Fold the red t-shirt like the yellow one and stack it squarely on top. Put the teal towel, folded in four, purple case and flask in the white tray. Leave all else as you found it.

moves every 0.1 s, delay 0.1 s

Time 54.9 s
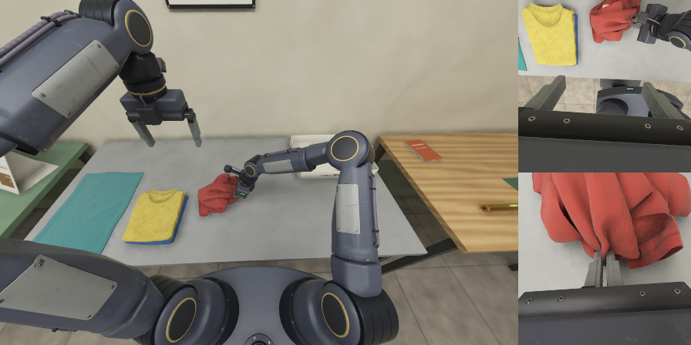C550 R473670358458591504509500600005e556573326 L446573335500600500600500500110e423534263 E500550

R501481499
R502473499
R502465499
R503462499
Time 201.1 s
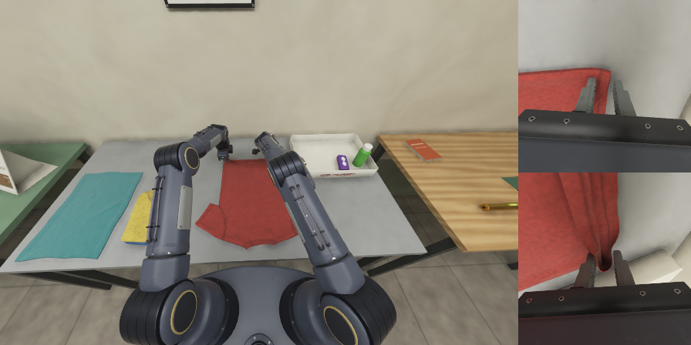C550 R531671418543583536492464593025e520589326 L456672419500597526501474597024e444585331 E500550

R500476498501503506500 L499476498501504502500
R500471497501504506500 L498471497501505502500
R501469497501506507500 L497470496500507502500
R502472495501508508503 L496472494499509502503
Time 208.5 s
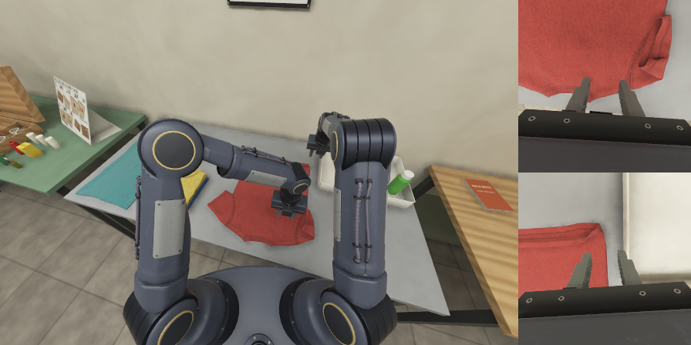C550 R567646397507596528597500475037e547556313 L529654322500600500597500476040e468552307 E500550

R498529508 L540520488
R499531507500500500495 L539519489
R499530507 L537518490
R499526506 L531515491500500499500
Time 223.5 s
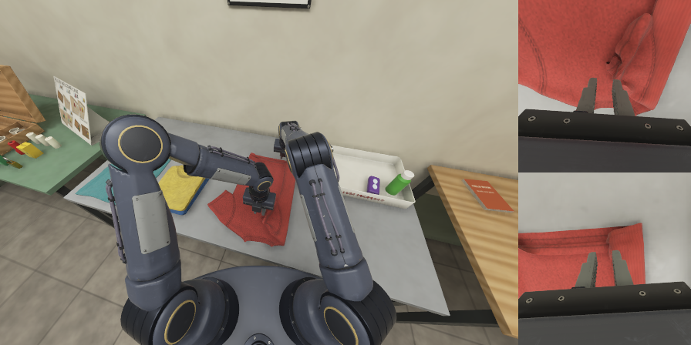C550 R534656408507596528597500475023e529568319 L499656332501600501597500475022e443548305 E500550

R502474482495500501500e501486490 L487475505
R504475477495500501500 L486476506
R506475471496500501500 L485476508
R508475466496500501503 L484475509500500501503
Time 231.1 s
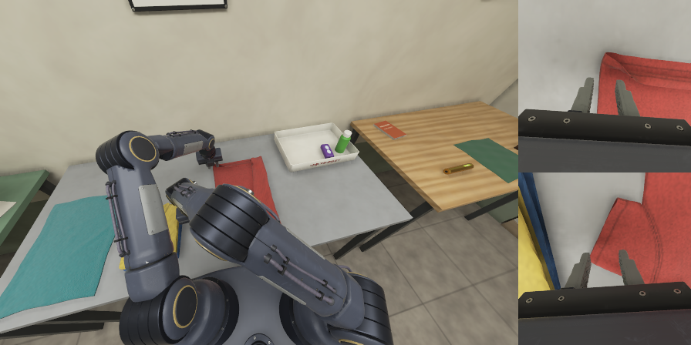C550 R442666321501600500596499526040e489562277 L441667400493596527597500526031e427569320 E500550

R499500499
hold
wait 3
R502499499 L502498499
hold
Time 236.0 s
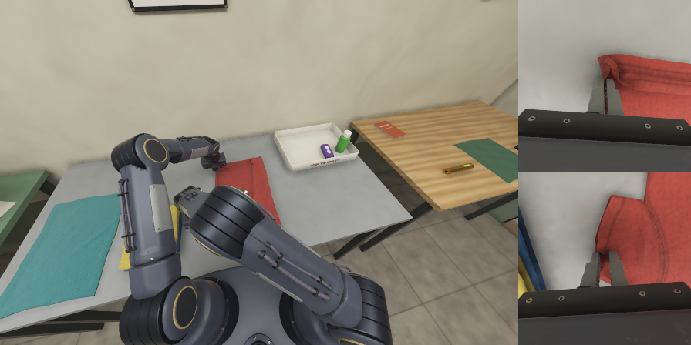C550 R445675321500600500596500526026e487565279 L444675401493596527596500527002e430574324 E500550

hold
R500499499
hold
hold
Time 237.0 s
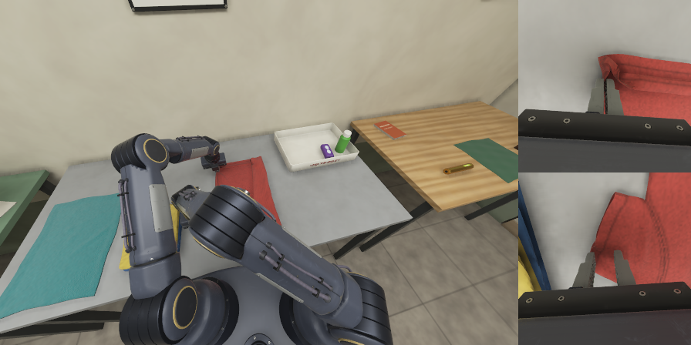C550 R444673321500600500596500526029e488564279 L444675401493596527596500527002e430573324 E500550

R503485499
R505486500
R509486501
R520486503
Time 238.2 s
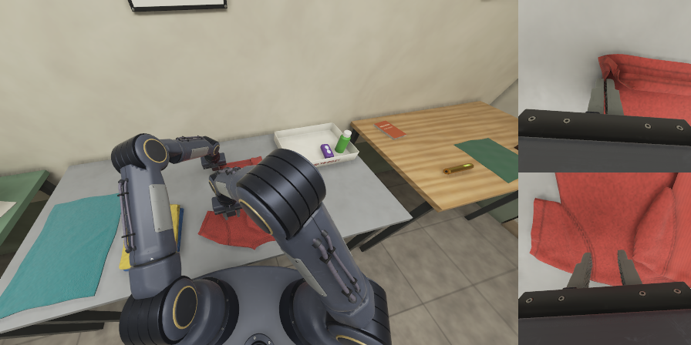C550 R478661329499600500596501527039e510546283 L444675401493596527596500527002e429574324 E500550

R530504508
R522504506
R514503503
R507501501
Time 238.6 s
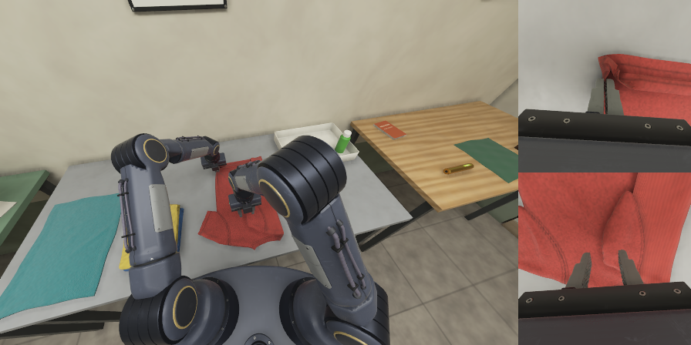C550 R489663332500600500596500527039e514546286 L444675401493596527596500527002e429573324 E500550

hold
hold
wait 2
R501501498
R500503497
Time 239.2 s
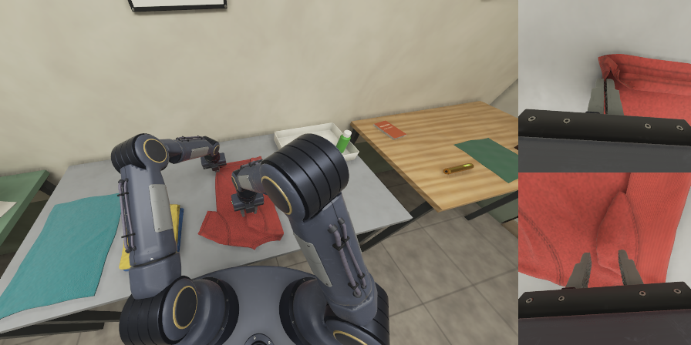C550 R490663332500600500596500527039e514546286 L444675401493596527596500527002e429573324 E500550

R500506495
R500509494
R500511493
R500512492
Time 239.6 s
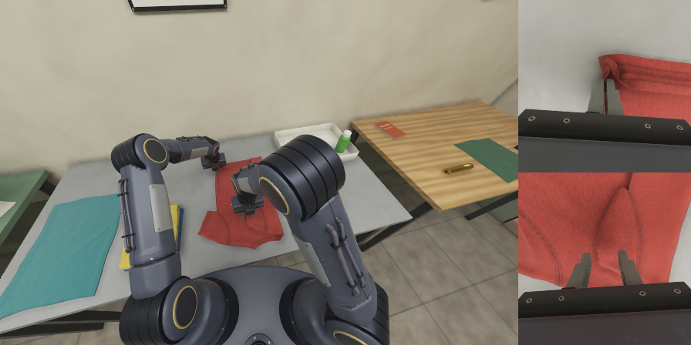C550 R490666330500600500596500527039e513547287 L444675401493596527596500527002e429573324 E500550

R500511493
R501510495
R501509497
R501508498
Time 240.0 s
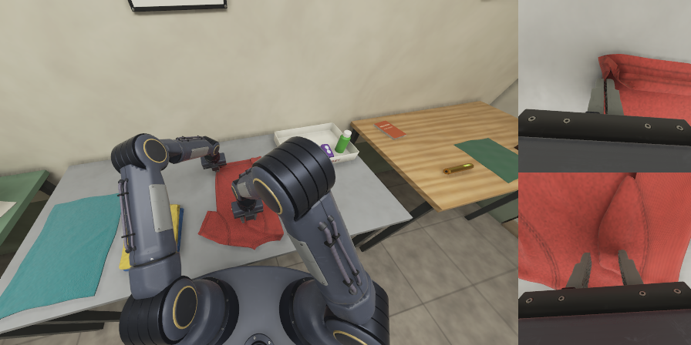C550 R489671328500600500596500526039e511549288 L444675401493596527596500527002e429573324 E500550

R500506499
R500505499
R501504499
R501503499
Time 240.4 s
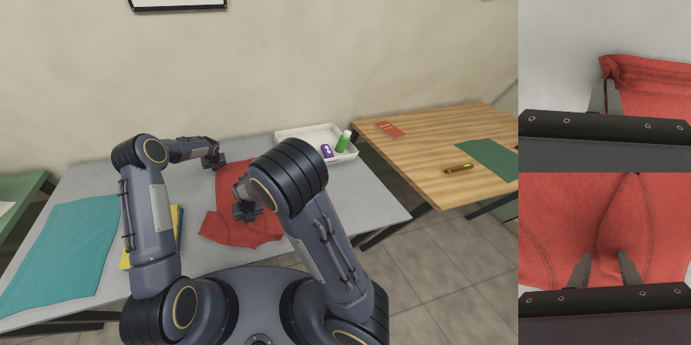C550 R489674328500600500596500527039e510550290 L444675401493596527596500527002e429573324 E500550

R501502499
hold
hold
hold
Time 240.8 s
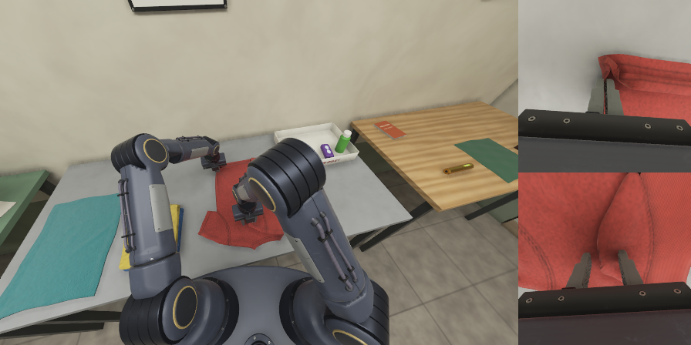C550 R489675328500600500596500527039e510550290 L444675401493596527596500527002e429573324 E500550

R502500500500500500492
R503500500500500500486
R504500500
R504499500500500500480
R504499501
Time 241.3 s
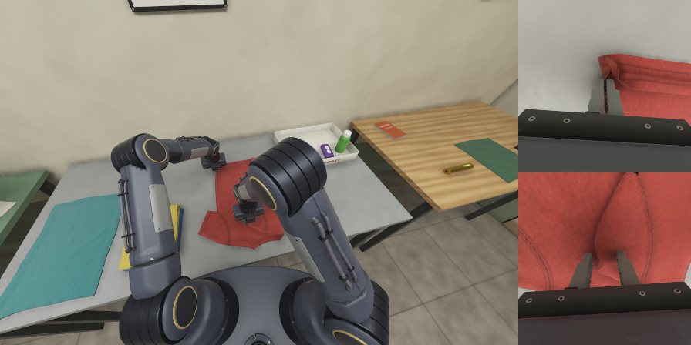C550 R491675328500600500596500526020e510550290 L444675401493596527596500527002e429573324 E500550

R503500500500500501493
R503500500
R504500500500500500495
R504500500
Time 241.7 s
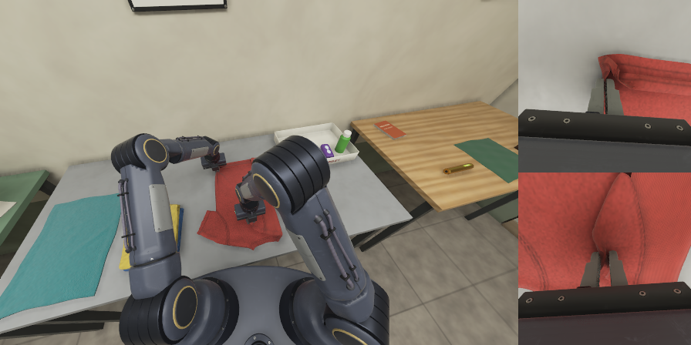C550 R492675329500600500596500527007e511550291 L444675401493596527596500527002e429573324 E500550

R504500500
R504500500
R504500500
hold
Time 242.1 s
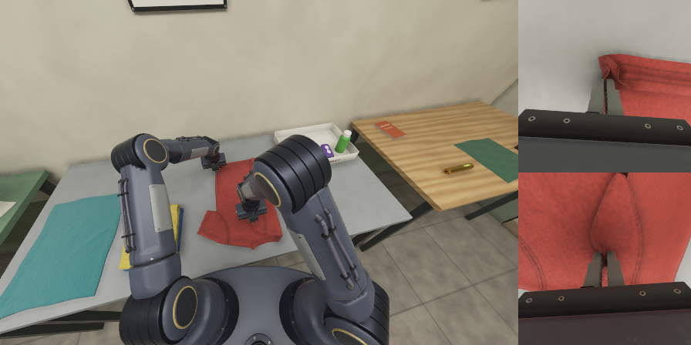C550 R493675329500600500596500526007e512550291 L444675401493596527596500527002e429573324 E500550

hold
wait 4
R502498500
R504496500
R506493500
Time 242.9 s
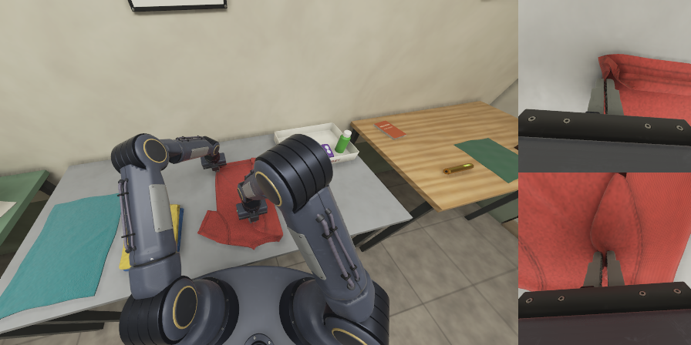C550 R494674329500600500596500527007e513549291 L444675401493596527596500527002e429573324 E500550

R507490501
R508487502
R509486502
R509487501
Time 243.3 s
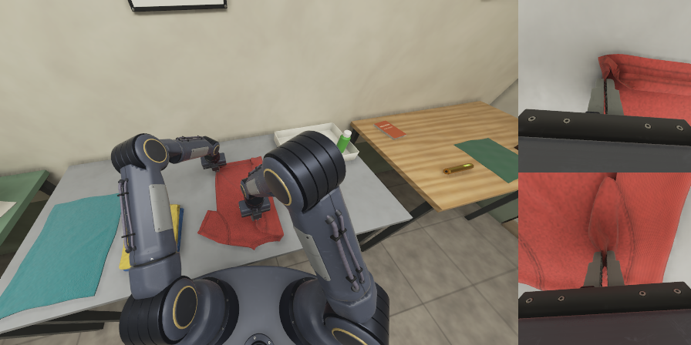C550 R497669330500600500596500527007e517546289 L444675401493596527596500527002e429573324 E500550

R508489501
R506491501
R504494500
R502497500501500500500e498500497
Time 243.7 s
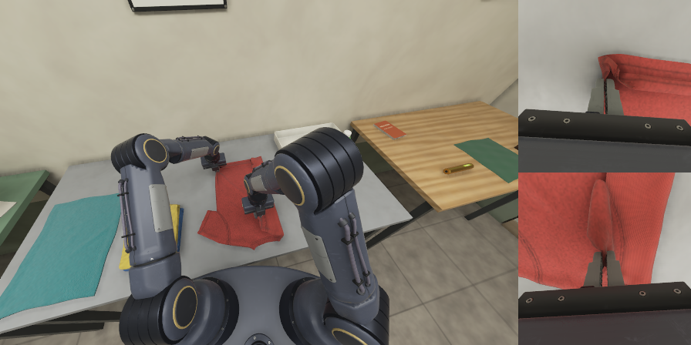C550 R499666330500600500596500527007e519544288 L444675401493596527596500527002e429573324 E500550

hold
hold
hold
R502498500
R504495500
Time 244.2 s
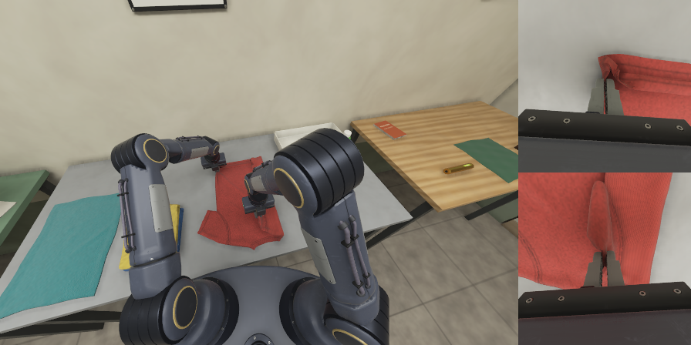C550 R499665331500600500596500527007e519544287 L444675401493596527596500527002e429573324 E500550

R507490501
R510487502
R513484503
R516484503
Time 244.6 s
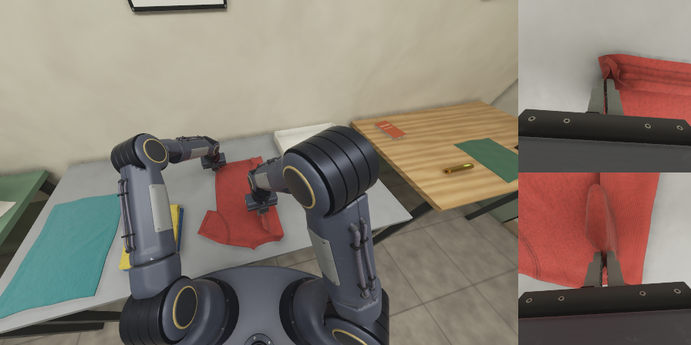C550 R503660332500600501596500527007e523541285 L444675401493596527596500527002e429573324 E500550

R517485503
R518487504
R518492505
R520495505
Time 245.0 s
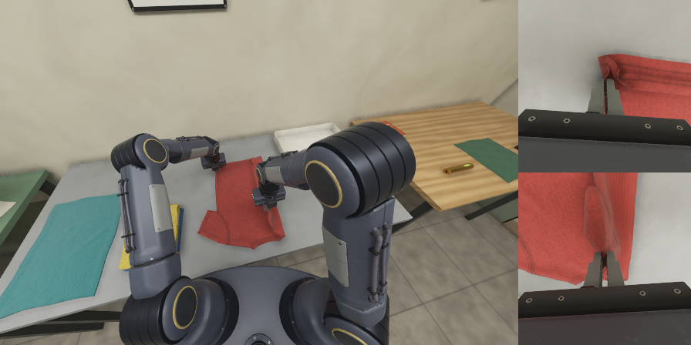C550 R510655334500600500596500526007e529539284 L444675401493596527596500527002e429573324 E500550

R520498504
R521499504
R522499505
R523499506
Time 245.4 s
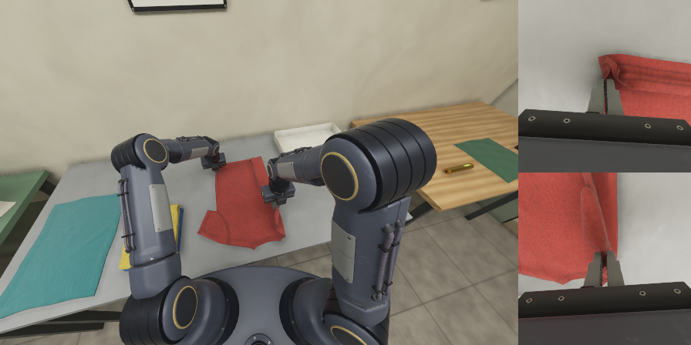C550 R519655336500600500596500527007e535538285 L444675401493596527596500527002e429573324 E500550

R522500506
R521500505
R522502505 L501500499
R521504505
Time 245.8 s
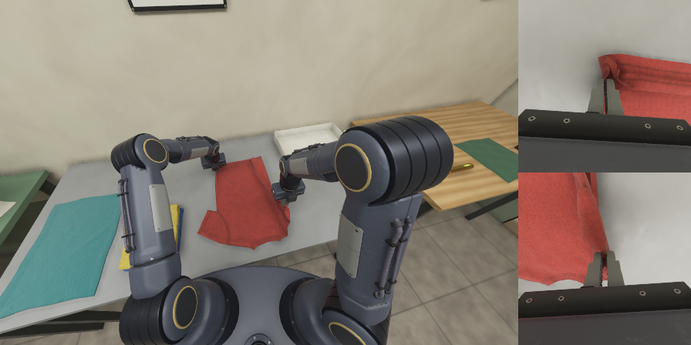C550 R528655339500600500596500526007e539538287 L444675401493596527596500527002e429573324 E500550

R519505504
R515504504
R510503502
R506502501
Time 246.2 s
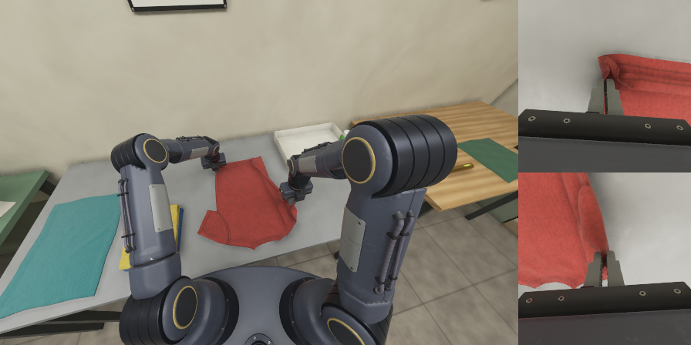C550 R534657340500600500596500527007e542539290 L444675401493596527596500527002e429573324 E500550

R503501500
hold
hold
hold
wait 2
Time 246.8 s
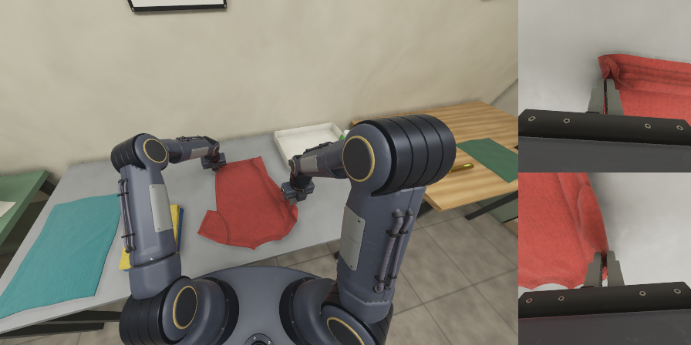C550 R535657341500600500596500527007e542539290 L444675401493596527596500527002e429573324 E500550

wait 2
R498500498
R495500497499500500500
R491500496
R487500495
R484501494e486501498
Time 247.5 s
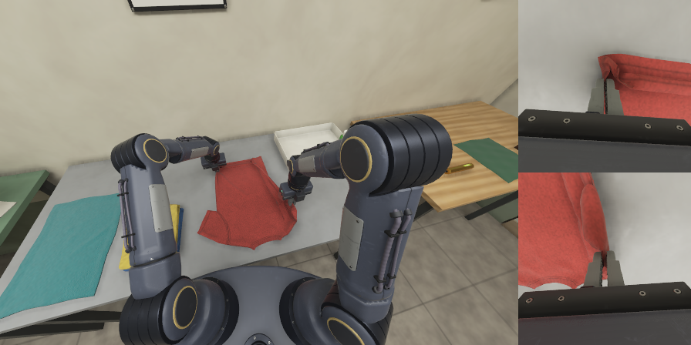C550 R532658340500600499596500527007e540539290 L444675401493596527596500527002e429573324 E500550

R482501494e485501498
R482502494
R482503493
R482505493
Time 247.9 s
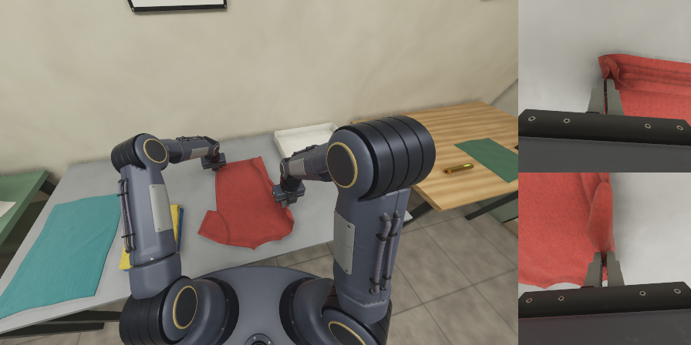C550 R525659337500600500596500527007e535540289 L444675401493596527596500527002e429573324 E500550

R482507494
R482510494
R483511495
R485512495
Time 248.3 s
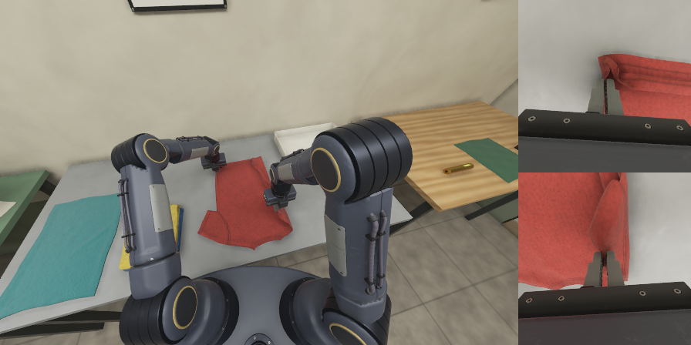C550 R517662335500600499596500526007e529542290 L444675401493596527596500527002e429573324 E500550

R486512495
R486513495
R488514495
R490513496
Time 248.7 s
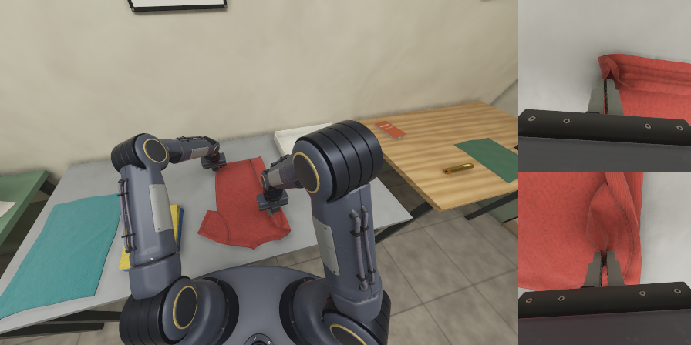C550 R511668334500600500596500527007e524545292 L444675401493596527596500527002e429573324 E500550

R492512497
R494509498
R497505498
hold
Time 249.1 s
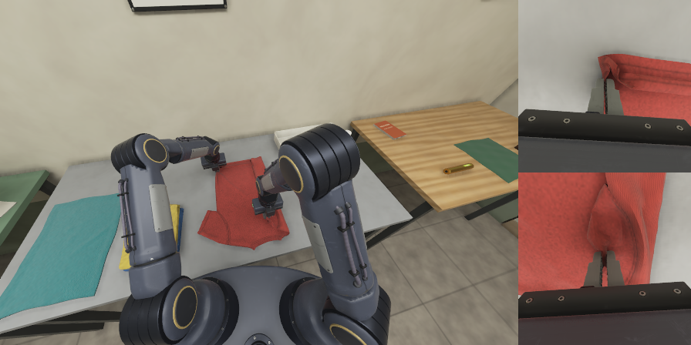C550 R508673333500600499596500526007e521547294 L444675401493596527596500527002e429573324 E500550

hold
R501500499
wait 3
R498499499500500500508
R496499498500500500520
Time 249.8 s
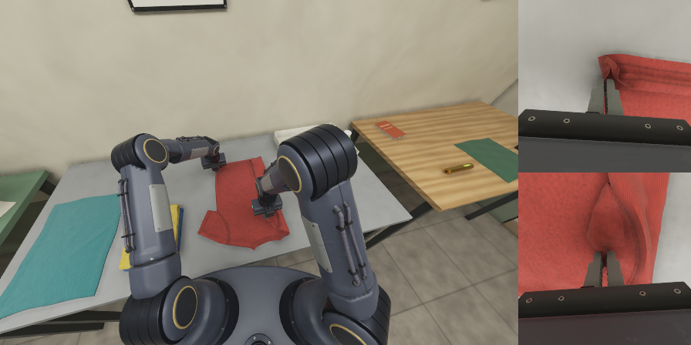C550 R507673332500600499596500527007e521547294 L444675401493596527596500527002e429573324 E500550

R496500498
R496500498500500500524
R497499498
R498497498
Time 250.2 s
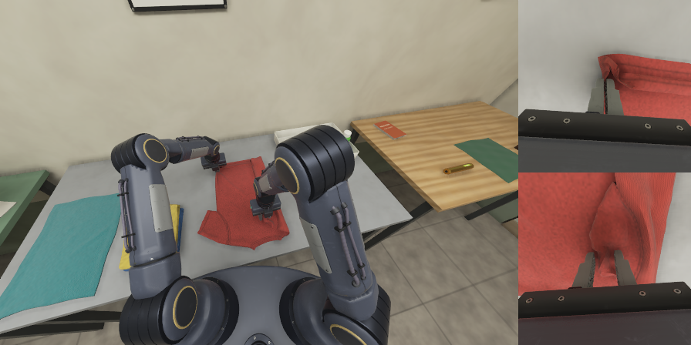C550 R505673332500600499596500527031e519547294 L444675401493596527596500527002e429573324 E500550

hold
hold
hold
R500498500
R500496499
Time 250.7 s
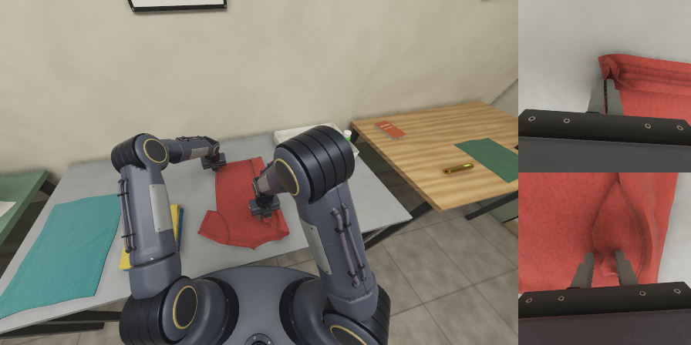C550 R505673332500600499596500527031e520547293 L444675401493596527596500527002e429573324 E500550

R500493499
R499490499
R497487499
R496485499501500500500
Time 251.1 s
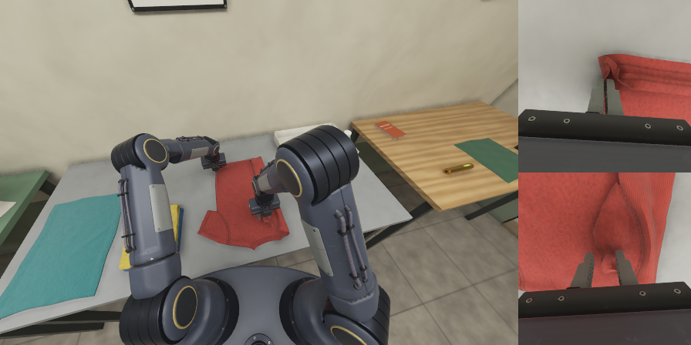C550 R504669332500600499596500526031e521545291 L444675401493596527596500527002e429573324 E500550

R494484498
R491483498
R484482498
R477483497
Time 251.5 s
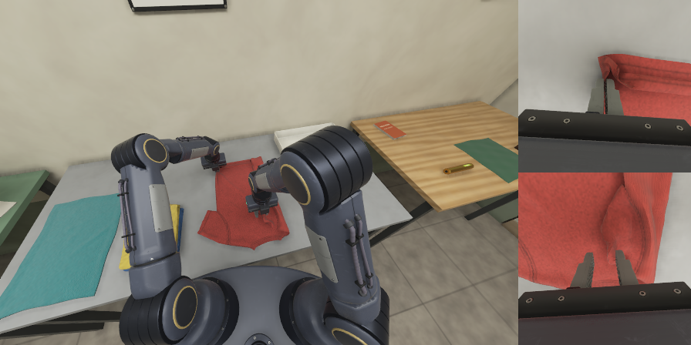C550 R501662331500600500596500526031e521542286 L444675401493596527596500527002e429573324 E500550

R473485496
R474487495
R479490496
R487494498
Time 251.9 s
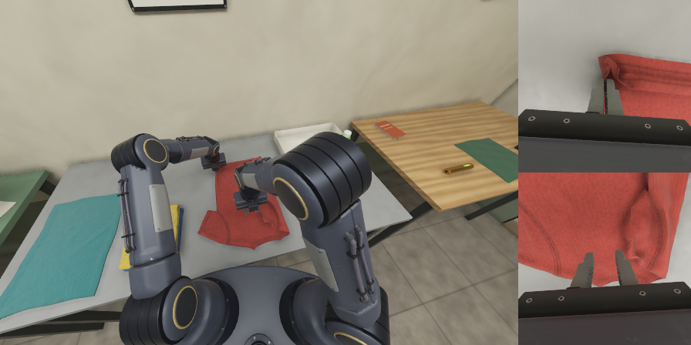C550 R490656330500600500596500527031e517542281 L444675401493596527596500527002e429573324 E500550

R495497499
hold
hold
hold
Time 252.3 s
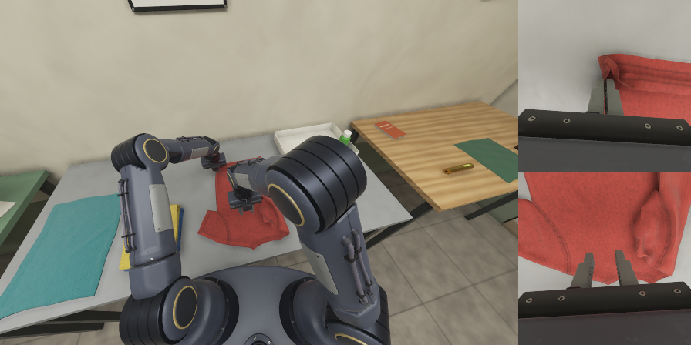C550 R488655330500600500596500526031e516542281 L444675401493596527596500527002e429573324 E500550

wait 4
R497500499
R491500498
R481500496
R473501494e481508496
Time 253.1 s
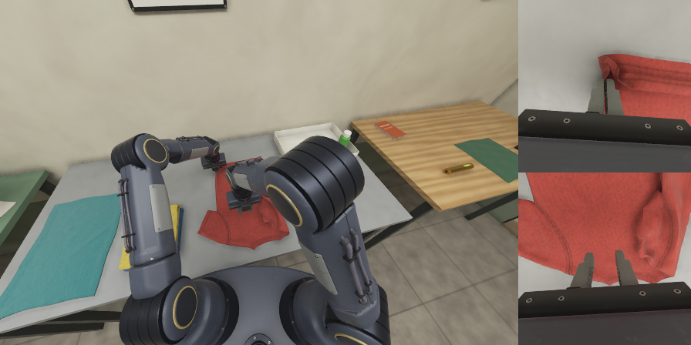C550 R485656330500600500596500526031e514543281 L444675401493596527596500527002e429573324 E500550

R465503493e477511495
R462504493e477513497
R462506493e478514498
R464507493e478515498
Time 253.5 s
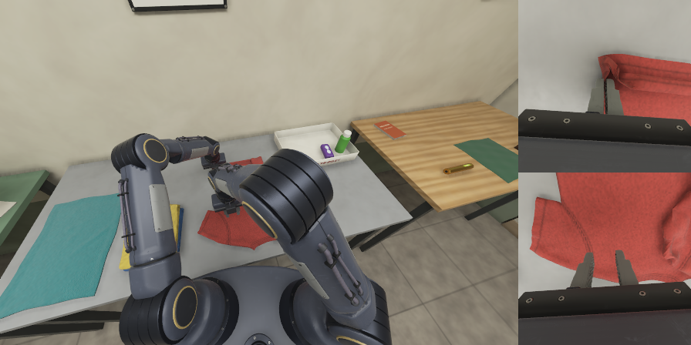C550 R470657327500600500596500527031e504548279 L444675401493596527596500527002e430573324 E500550

R468508493
R471508494
R473509494
R475510494
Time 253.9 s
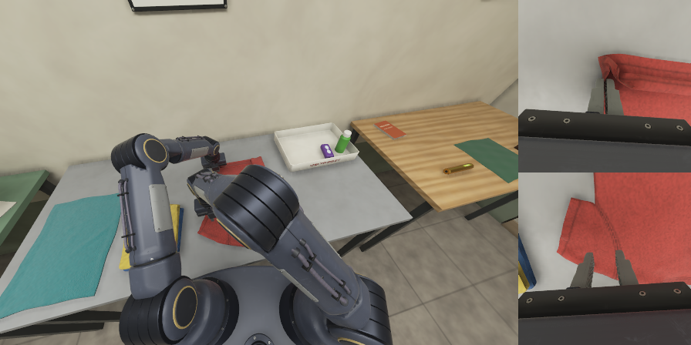C550 R456661325500600500596500526031e496555278 L444675401493596527596500527002e430573324 E500550

R479512495
R481513495
R483517495
R485520495
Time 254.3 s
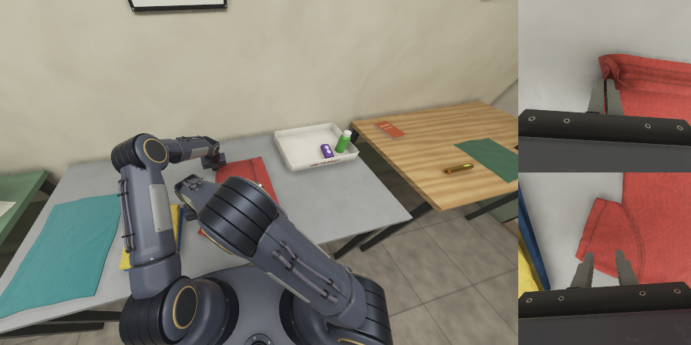C550 R447666323501600500596499527031e490561279 L444675401493596527596500527002e430573324 E500550

R491518496
R495514497
R498510499
R500508500
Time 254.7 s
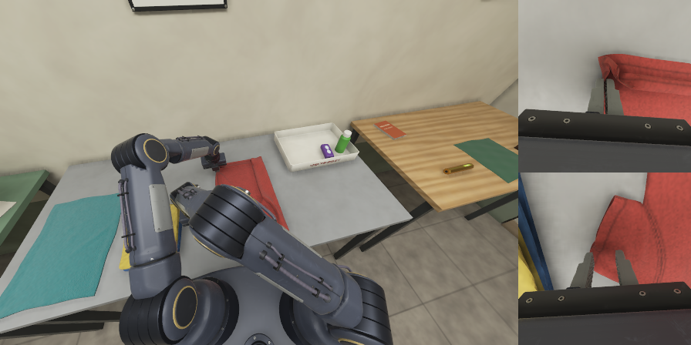C550 R443674322500600500596500526031e487566280 L444675401493596527596500527002e430573324 E500550

R501505500
R501504499
R501503499
hold
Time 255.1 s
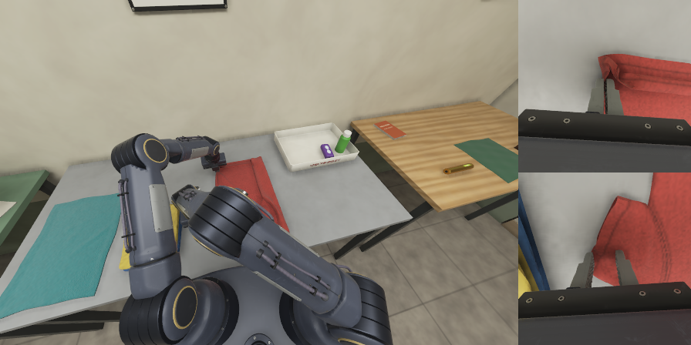C550 R443676322500600500596500526031e486567280 L444675401493596527596500527002e430573324 E500550

hold
R501502499
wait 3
R502502499500500500494
R503502499500500500490
R504502500
R504502500500500500490
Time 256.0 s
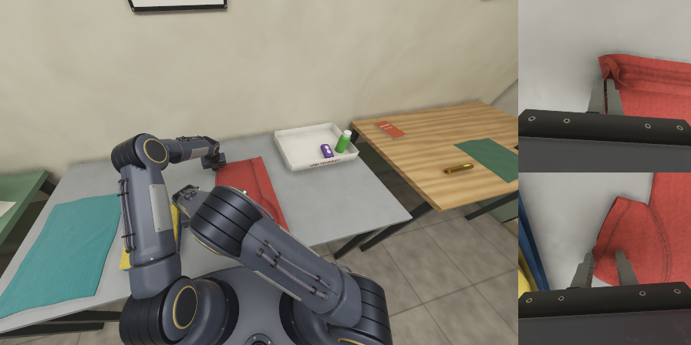C550 R443676322500600500596500526021e487566281 L444675401493596527596500527002e430573324 E500550

R504502500
R505502500500500500494
R505502500
R505502500500500499497
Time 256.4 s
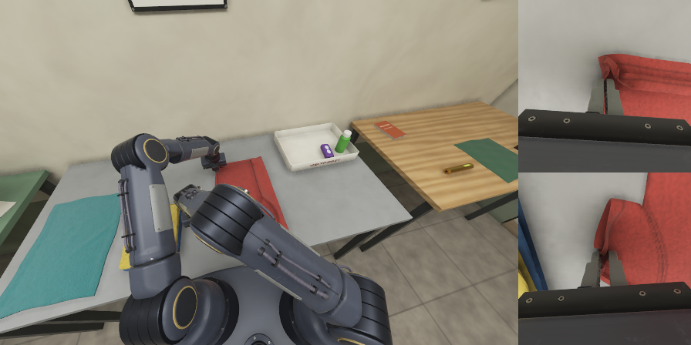C550 R444676322499600500596501527011e487566281 L444675401493596527596500527002e430574324 E500550

hold
R505502500500500499495
hold
R505502500
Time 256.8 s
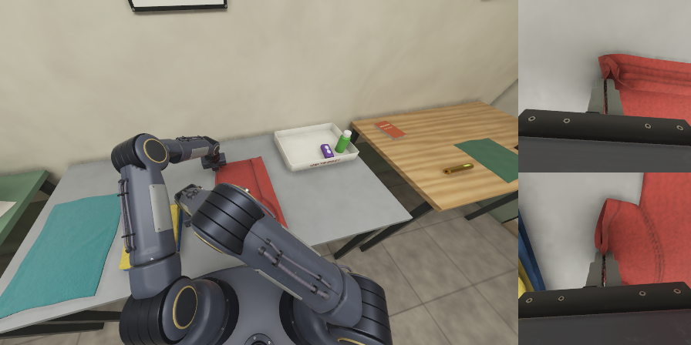C550 R445676323500600500596500527003e488566281 L444675401493596527596500527002e430573324 E500550

hold
hold
hold
R503499499 L501499499
R503495499 L501497499
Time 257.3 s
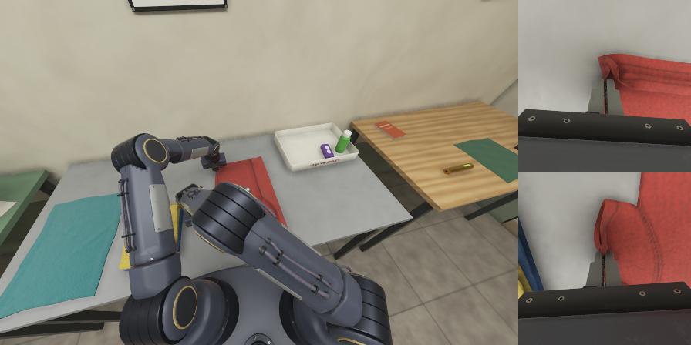C550 R446676323500600500596500527003e488565281 L444675401493596527596500527002e430573324 E500550

R504489500 L502494500
R505482500 L503491500
R507477501 L504489500
R509476501 L505489500500500501500
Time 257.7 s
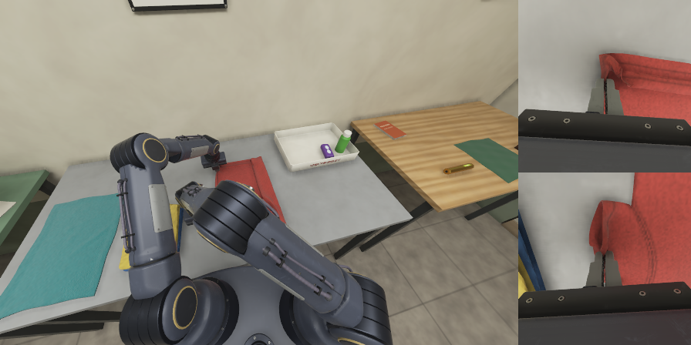C550 R447670323500600500596500527003e491561280 L445673401493596527596500527002e430572323 E500550

R511476502e510486494 L505489500
R513477502 L506490501
R516479503 L507490501
R519480505 L509491501
